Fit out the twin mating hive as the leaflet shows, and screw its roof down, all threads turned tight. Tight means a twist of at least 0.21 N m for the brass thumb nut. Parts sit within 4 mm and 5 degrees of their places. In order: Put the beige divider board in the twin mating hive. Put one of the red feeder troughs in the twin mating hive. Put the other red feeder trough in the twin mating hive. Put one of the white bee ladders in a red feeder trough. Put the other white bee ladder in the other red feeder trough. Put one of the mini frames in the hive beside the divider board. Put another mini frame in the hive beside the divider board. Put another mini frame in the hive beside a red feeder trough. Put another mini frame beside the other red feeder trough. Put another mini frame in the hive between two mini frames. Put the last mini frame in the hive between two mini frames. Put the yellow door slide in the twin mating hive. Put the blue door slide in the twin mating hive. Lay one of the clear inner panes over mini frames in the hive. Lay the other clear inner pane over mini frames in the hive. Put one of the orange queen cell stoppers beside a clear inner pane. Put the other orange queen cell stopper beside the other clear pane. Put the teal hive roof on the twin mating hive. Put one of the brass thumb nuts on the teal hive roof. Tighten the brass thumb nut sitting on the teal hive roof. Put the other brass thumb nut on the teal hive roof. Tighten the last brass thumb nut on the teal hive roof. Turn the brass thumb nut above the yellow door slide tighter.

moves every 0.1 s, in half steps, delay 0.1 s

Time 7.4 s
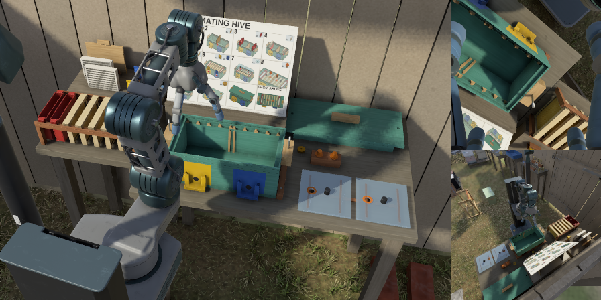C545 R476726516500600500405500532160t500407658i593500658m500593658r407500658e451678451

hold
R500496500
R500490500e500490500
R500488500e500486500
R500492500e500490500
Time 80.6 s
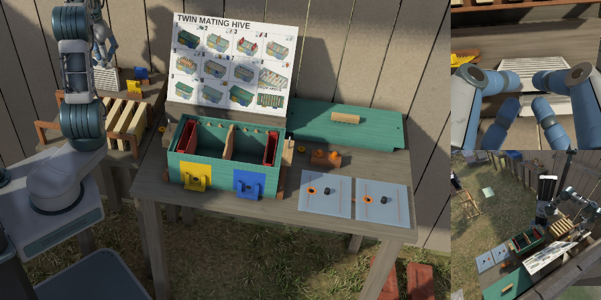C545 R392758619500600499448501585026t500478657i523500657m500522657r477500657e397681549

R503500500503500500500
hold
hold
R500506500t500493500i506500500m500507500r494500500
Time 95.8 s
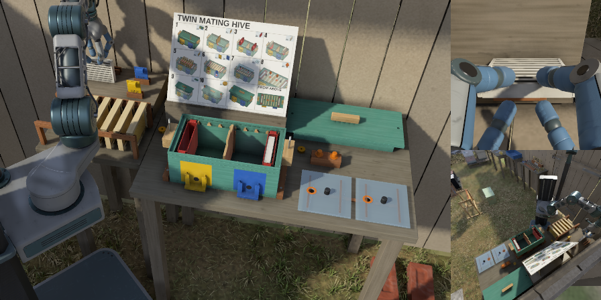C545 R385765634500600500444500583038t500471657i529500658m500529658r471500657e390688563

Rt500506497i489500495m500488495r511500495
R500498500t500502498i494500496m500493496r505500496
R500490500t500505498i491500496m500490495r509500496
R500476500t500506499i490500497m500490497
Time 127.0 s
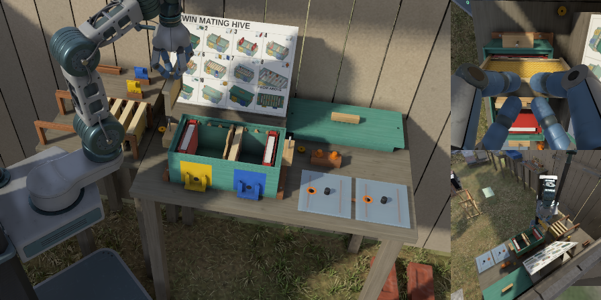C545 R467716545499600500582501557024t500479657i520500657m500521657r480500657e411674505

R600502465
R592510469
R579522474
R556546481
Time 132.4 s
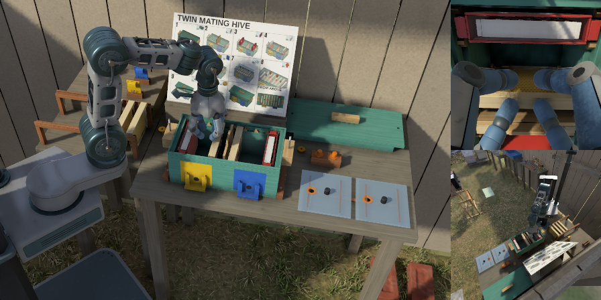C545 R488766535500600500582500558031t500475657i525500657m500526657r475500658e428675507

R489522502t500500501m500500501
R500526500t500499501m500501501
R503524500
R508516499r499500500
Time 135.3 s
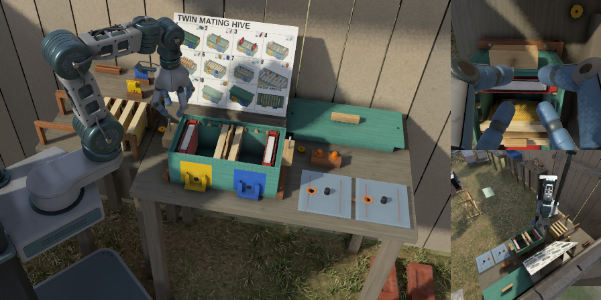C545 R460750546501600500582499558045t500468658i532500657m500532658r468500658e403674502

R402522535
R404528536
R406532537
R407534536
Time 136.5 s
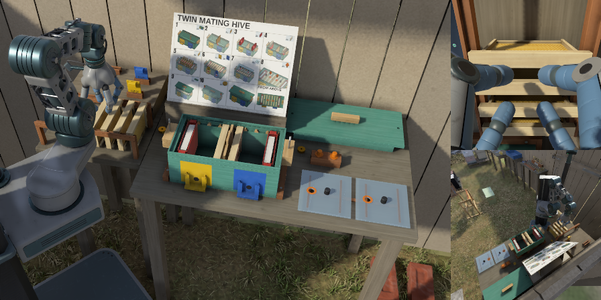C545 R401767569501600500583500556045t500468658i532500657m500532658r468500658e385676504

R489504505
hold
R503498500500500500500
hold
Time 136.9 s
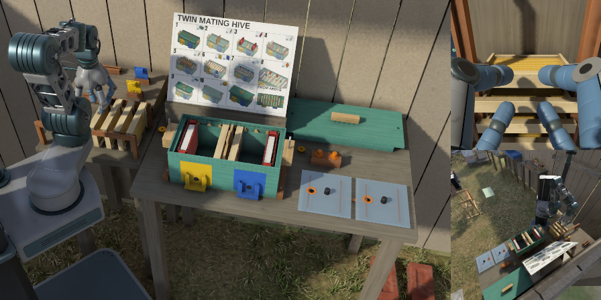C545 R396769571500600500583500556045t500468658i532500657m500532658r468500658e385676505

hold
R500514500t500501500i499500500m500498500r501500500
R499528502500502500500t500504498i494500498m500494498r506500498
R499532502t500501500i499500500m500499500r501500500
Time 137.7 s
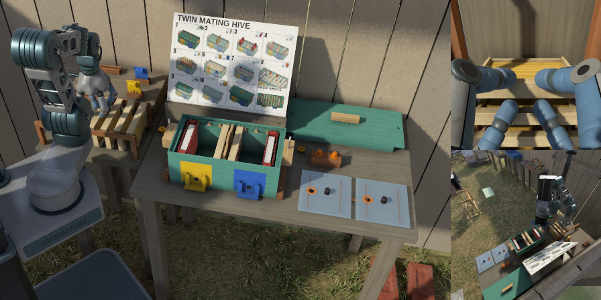C545 R397775571500600500583500555032t500473656i526500655m500524655r475500655e385675509

hold
Rt500505500i496500501m500497501r503500501
Ri491500500m500495500
Rt500506500i495500500m500494500r505500500
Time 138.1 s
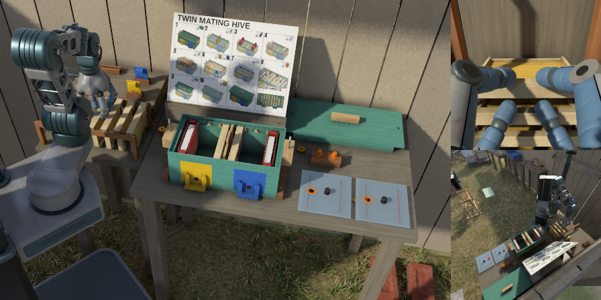C545 R397775571500600500583500555035t500473658i527500658m500528658r473500658e385675509

Rt500501500i499500500m500497500r501500500
R500498500t500505497i493500496m500491496r509500496
R500488500t500505497i492500496
R500476500t500506498i491500497m500492497r509500497
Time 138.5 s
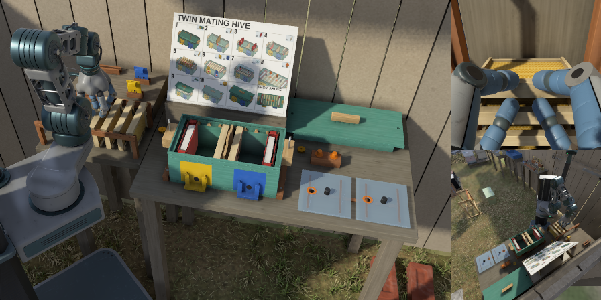C545 R397775571500600500583500555024t500478656i521500656m500522656r478500656e385675509

R500472500i493500498m500493498r507500498
R500474500t500505499i492500497m500492497r508500497
R500484500t500506498i490500496m500491496r509500496
Rt500506497i489500495m500490495r510500495
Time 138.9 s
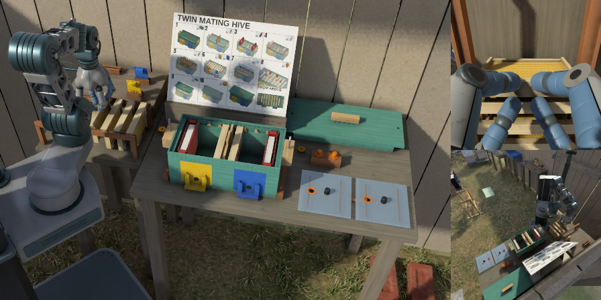C545 R397769571500600500583500555023t500479657i521500657m500521657r479500656e385676506

Rt500507497i488500495m500489495r511500495
Rt500508496i487500494m500487494r513500494
R500494500t500509496i486500493m500486493r514500493
R502468501i484500492m500485492r515500492
R502438501t500510495m500484492r516500492
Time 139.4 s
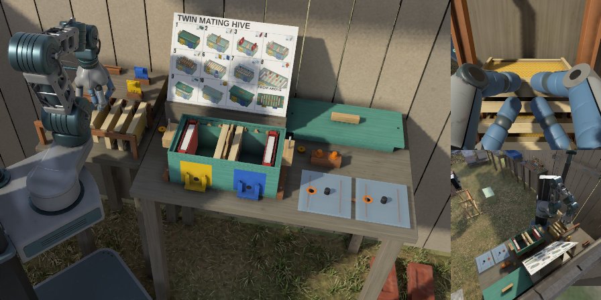C545 R397769571500600500583500555023t500479657i521500657m500521657r479500656e384676506

R500412500t500511495i482500491m500483491r517500491
R500398500t500512494i481500490m500482490r518500490
R500392500499500502500i480500489m500481489r519500489
R500392500t500513493i479500488m500479489r521500489
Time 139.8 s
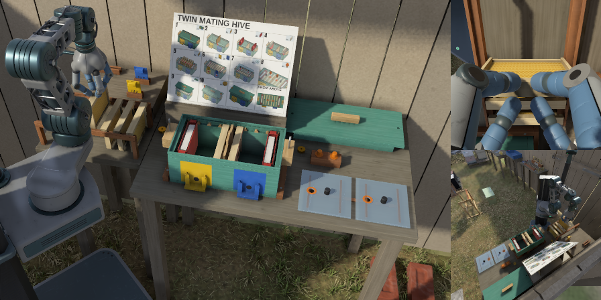C545 R397752571500600501583499555022t500479657i521500657m500521657r479500656e384677501

R501392498t500514493i478500488m500478488r522500488
R501394498t500515492i477500487m500477487r523500487
R507404498i476500486m500476486r524500486
R516420495t500516491i474500485m500475485r525500485
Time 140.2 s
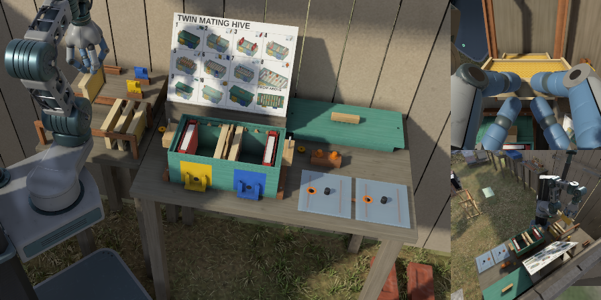C545 R397728571500600500583500555022t500479656i521500657m500521657r479500656e384677501

R538442488
R560464482t500518490i472500483m500473484r527500484
R581488475
R593504471m500472483r528500483
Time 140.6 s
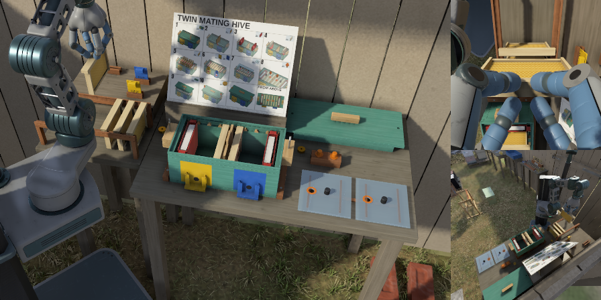C545 R404715569500600500583500555022t500479656i521500657m500521657r479500656e386676504

R600510469
R604512467
R604512467
R604512467
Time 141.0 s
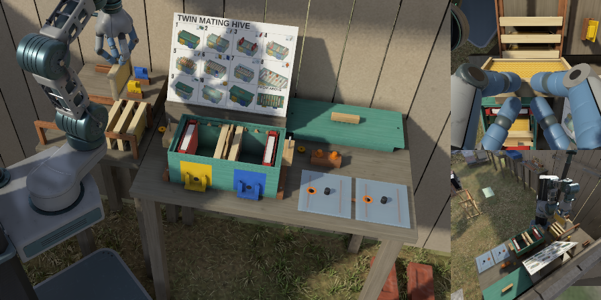C545 R425717562499600500583501555022t500479656i521500657m500521657r479500656e392676503

R604512467
R606512466
R605512465
R604512467
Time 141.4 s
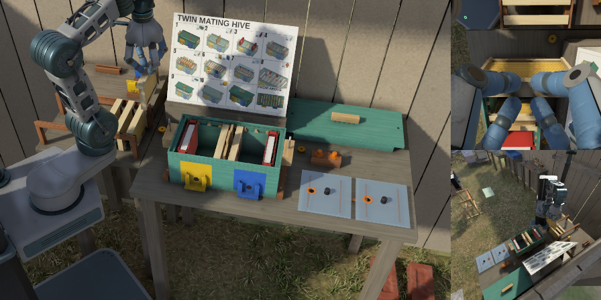C545 R447719555499600500583501555022t500479656i521500657m500521657r479500656e400675505

R604512467500498497500
R605512468
R606512466
R604512467
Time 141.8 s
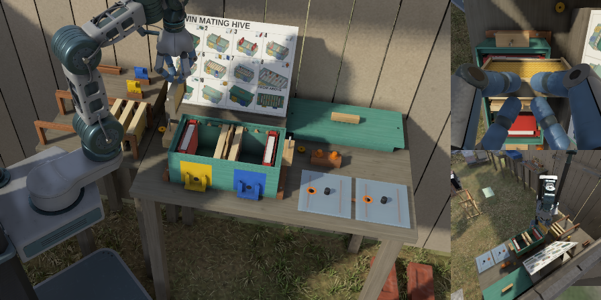C545 R469722547499600500583501556022t500479656i521500657m500521657r479500656e412673507

R604512467
R604512467
R604512467
R604512467
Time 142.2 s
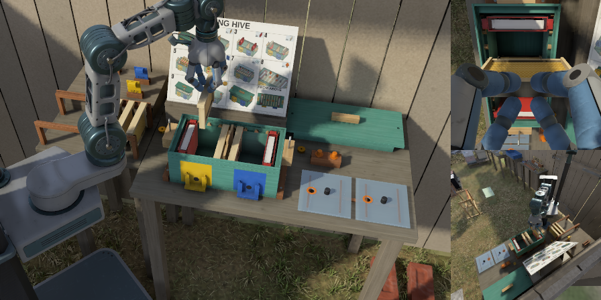C545 R491724540499600500583501556022t500479656i521500657m500521657r479500656e428675509

R604510467
R604512467
R597516469
R587524472
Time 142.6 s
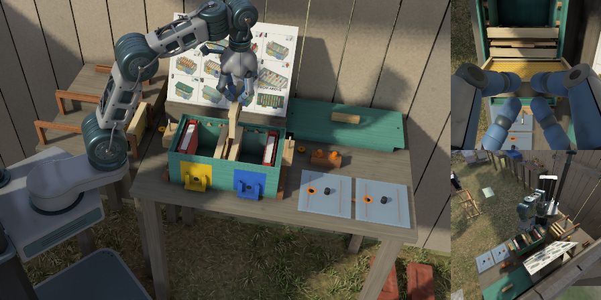C545 R513727532499600500583501556022t500479656i521500657m500521657r479500656e448681510

R570542479
R551560485
R528562493
R510552497
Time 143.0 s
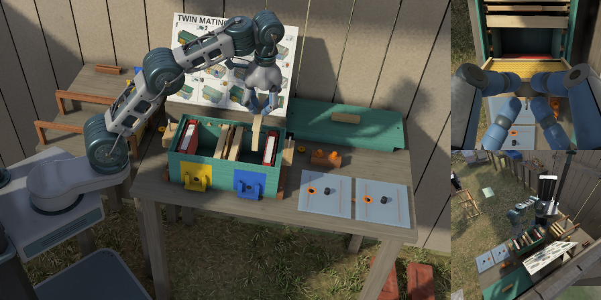C545 R529736527499600500583501556022t500479656i521500657m500521657r479500656e462691509

R499530502
R499510502
hold
hold
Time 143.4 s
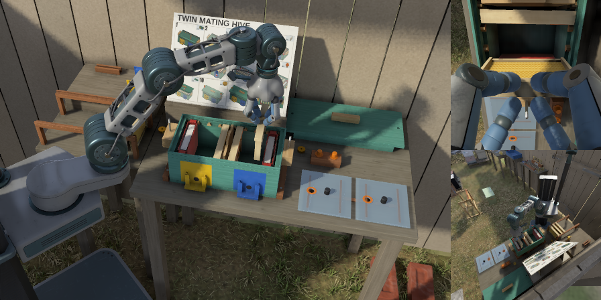C545 R530743527500600500583500556022t500479656i521500657m500521657r479500656e461690508

R499524502
R499550502
R500570500
R500578500
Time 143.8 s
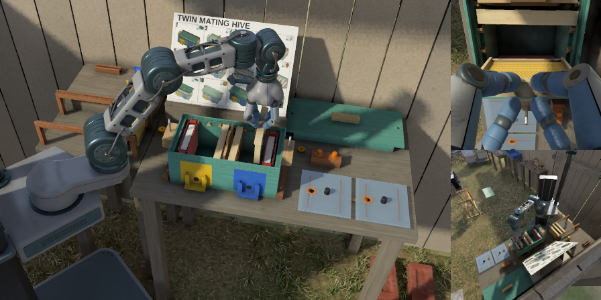C545 R530748527500600500583500556022t500479656i521500657m500521657r479500656e461689508

R500578500
R499572502
R499556502
R500536500
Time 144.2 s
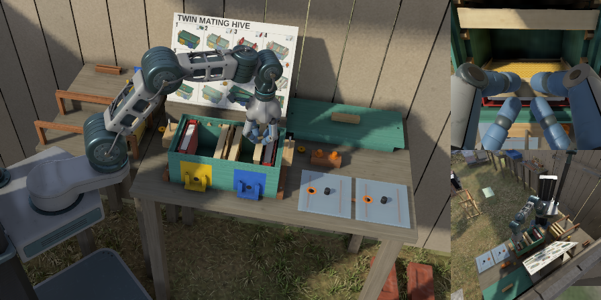C545 R530765527500600500583500556022t500479656i521500657m500521657r479500656e461690509

R500516500
hold
hold
hold
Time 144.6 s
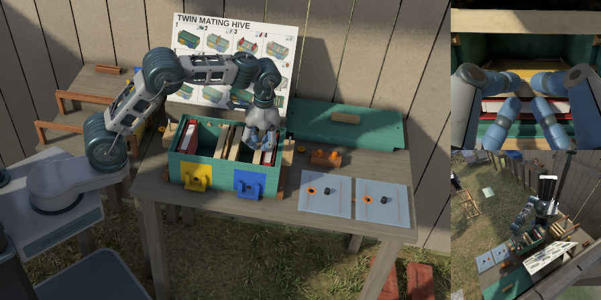C545 R530770527500600500583500556022t500479656i521500657m500521657r479500656e462690509

Rt500516491i475500485m500475485r525500485
Rt500506496i488500493m500488493r512500493
Rt500495500i503500499m500503499r497500499
Rt500491501i509500501m500509501r491500501
Rt500490502i511500502m500511502r489500502
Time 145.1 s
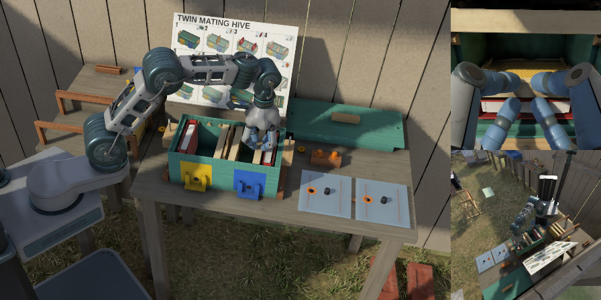C545 R530770527500600500583500556025t500477656i522500656m500521656r479500655e462690509

Rt500494502i508500502m500508502r492500502
Rt500498501i503500501m500503501r497500501
hold
R494492501t500501500
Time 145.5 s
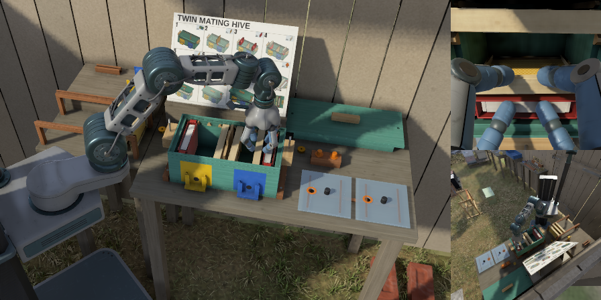C545 R530770527500600500583500556042t500469658i530500658m500530658r470500657e462690509

R488474503
R471462509
R451462516
R431464524
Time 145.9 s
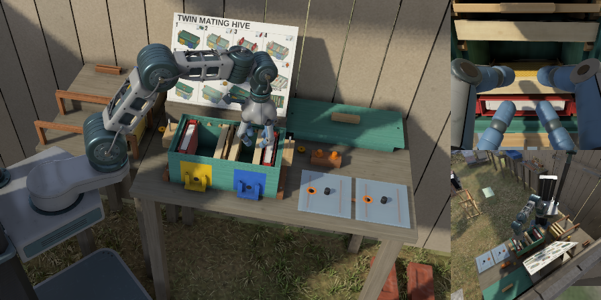C545 R526764529500600500583500556041t500470658i530500658m500530658r470500658e458688509

R413462531
R402466532
R396472533
R396478533
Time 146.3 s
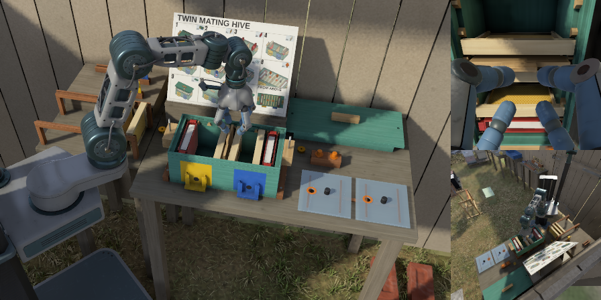C545 R507757535501600500583499556041t500470658i530500658m500530658r470500658e443679510

R398480534
R398482534
R396482533
R395482535
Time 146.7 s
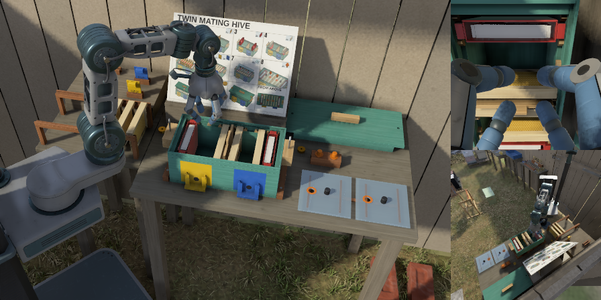C545 R485753542501600500583499556041t500470658i530500658m500530658r470500658e424674510

R395482535
R397488536
R398498534
R398512534
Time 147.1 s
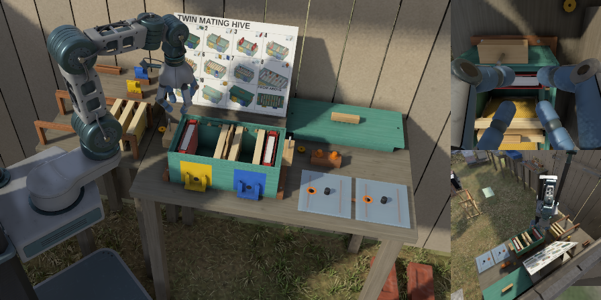C545 R463750550501600500583499556041t500470658i530500658m500530658r470500658e408674507

R399524533
R401534534
R402536532
R402536532
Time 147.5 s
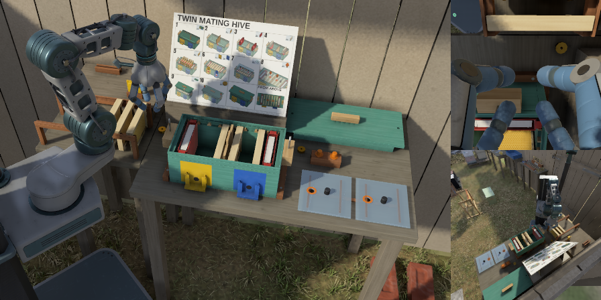C545 R442756557501600500583500556041t500470658i530500658m500530658r470500658e396675505

R402536532
R403538531
R405538532
R413534528
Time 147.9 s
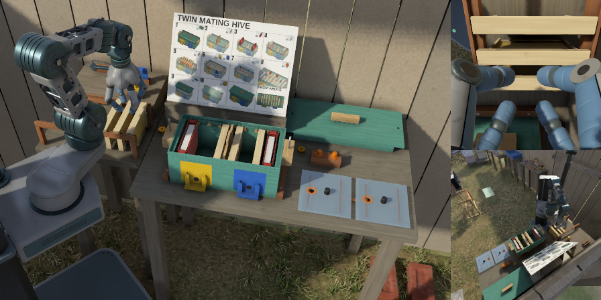C545 R421764564501600499583500556041t500470658i530500658m500530658r470500658e389676504

R428526524
R452518515
R480508507
hold
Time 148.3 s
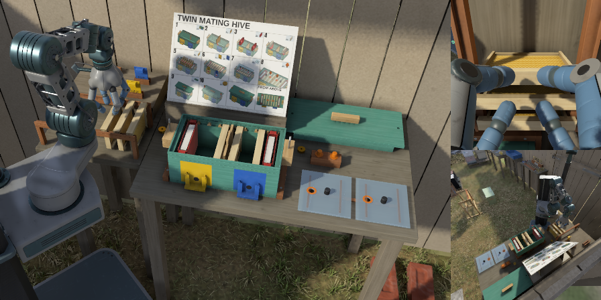C545 R407769569501600499583500556041t500470658i530500658m500530658r470500658e386676506

hold
hold
hold
R500514500
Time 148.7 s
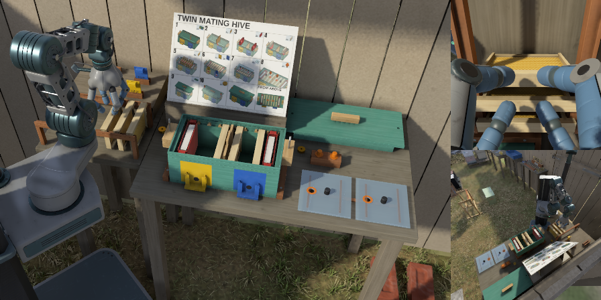C545 R407769569500600500583500556041t500470658i530500658m500530658r470500658e386676506

R499528502
R499532502500502500500
R498526499
R500514497
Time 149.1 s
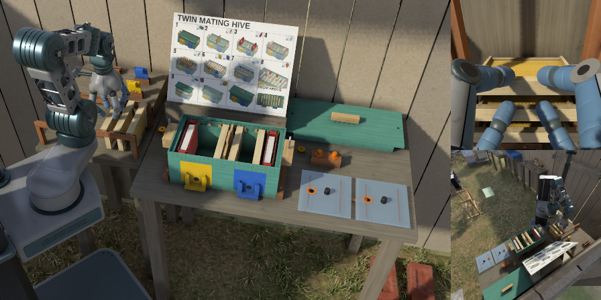C545 R407774569500600500583500555041t500470658i530500658m500530658r470500658e387675509

hold
hold
Rt500506500i494500500m500493500r506500500
Rm500489500r511500500
Rt500506500i494500500m500494500r505500500
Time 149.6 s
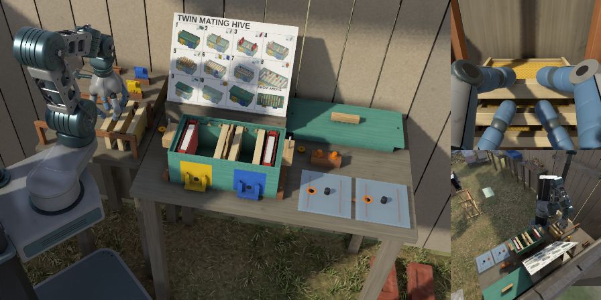C545 R407775569500600500583500555035t500473658i528500658m500527658r472500658e387675509

Rt500501500i494500500m500499500r501500500
Rt500506497i491500496m500491496r508500496
Rt500506497
R500500500m500491496
R500490500t500504499i493500497m500492497r507500497
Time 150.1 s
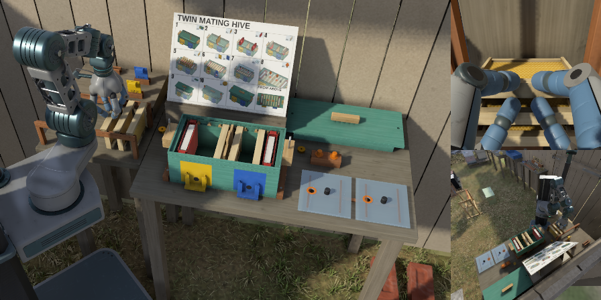C545 R407775569500600500583500555023t500479656i521500657m500521657r479500656e387675509

R500476500t500505498i492500497m500491496r508500497
R502470501t500506498i491500496m500490496r509500496
R500474500t500507497i489500495m500489495r510500496
R500484500i488500495m500488495r512500495
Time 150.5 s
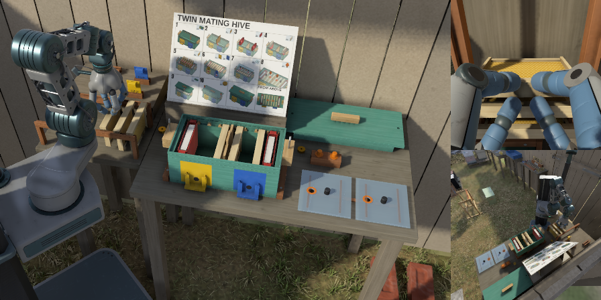C545 R407771569500600500583500555022t500479657i521500657m500520657r479500656e386675507

Rt500508496i487500494m500487493r513500494
Rt500509496i486500493m500486493r514500493
Rt500510495i485500492m500484492r515500492
R500494500i483500492m500483491r516500492
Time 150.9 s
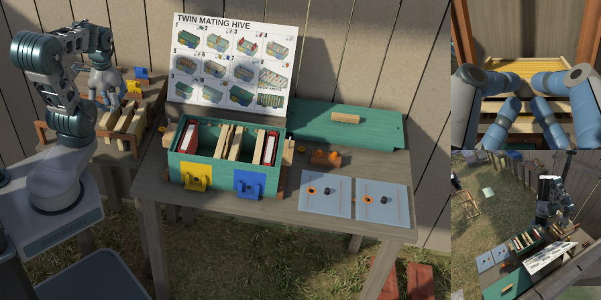C545 R407769569500600500583500555022t500479657i521500657m500520657r479500656e386676506

R500470500t500511495i482500491m500482491r517500491
R500440500t500512494i481500490m500481490r519500490
R500412500
R500398500t500514493i479500489m500479488r521500489
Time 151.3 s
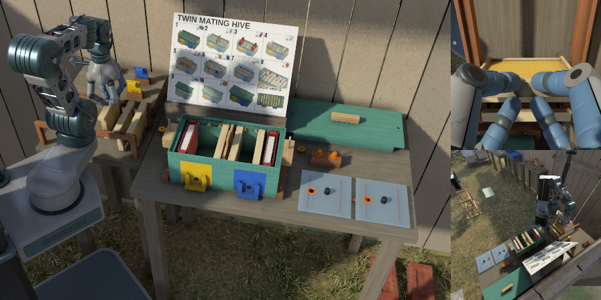C545 R407760569500600500583500555022t500479656i521500657m500520657r480500656e385676504

R503392500i478500488m500478487r522500488
R504394498t500515492i477500487m500476486r523500487
R518404493t500516492i476500486r524500486
R534418488i475500486m500474485r525500486
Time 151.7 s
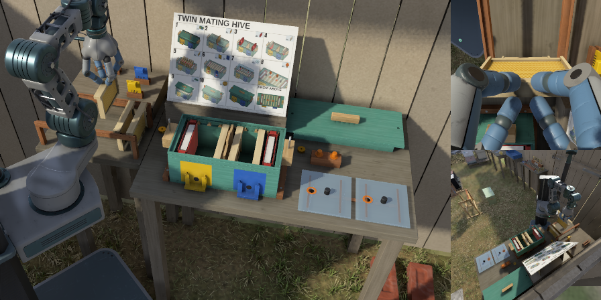C545 R408738569500600500583500555022t500479656i521500657m500520657r480500656e384678500

R557440477t500517491i474500485m500473484r526500485
R578460468
R594472460
R601478457
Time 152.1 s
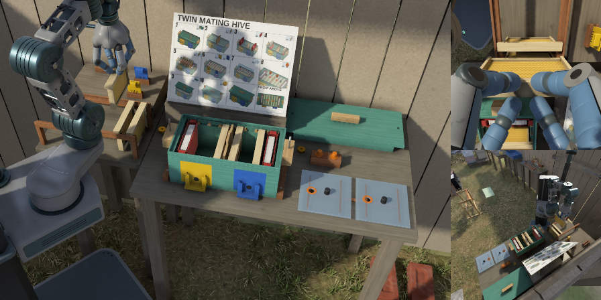C545 R421726563500600500583500555022t500479656i521500657m500520657r480500656e387677501

R601480457
R601482457
R602482458
R604480457
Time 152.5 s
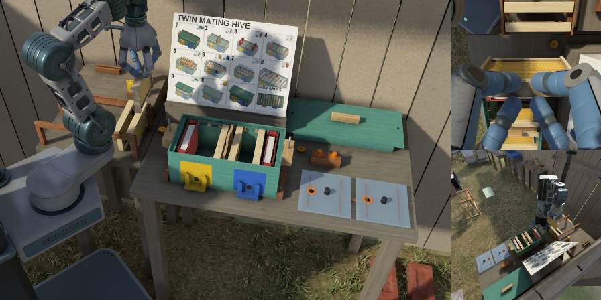C545 R442722554500600500583500555022t500479656i521500657m500520657r480500656e394676502

R602480456
R601480457
R597482459
R593486461
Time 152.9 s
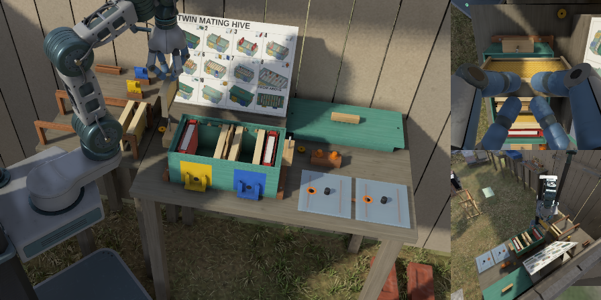C545 R464717545500600500583500555022t500479656i521500657m500520657r480500656e406674505

R582498466
R568516471
R546542482
R525566489
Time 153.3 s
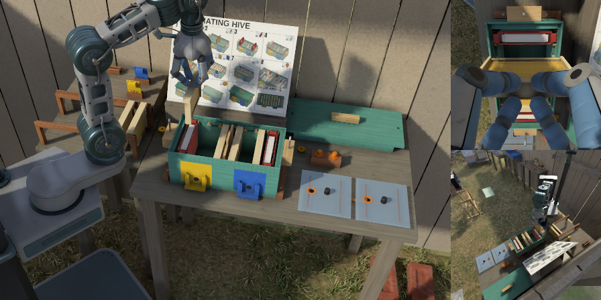C545 R480719538500600500583500555022t500479656i521500657m500520657r480500656e418674507

R511584495
R501592498
R497582500
R497562500
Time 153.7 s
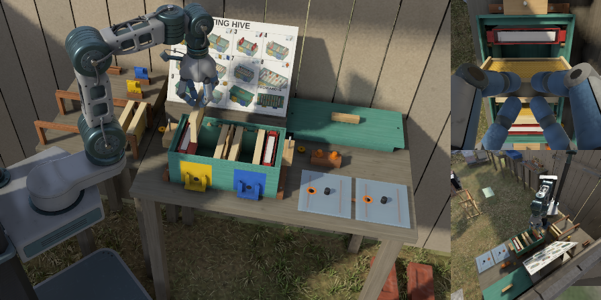C545 R482737537500600500583500555022t500479656i521500657m500520657r480500656e418673506

R499534502
hold
Rt500515492i476500487m500476486r523500487
Rt500512494i481500490m500481490r518500490
R500504500
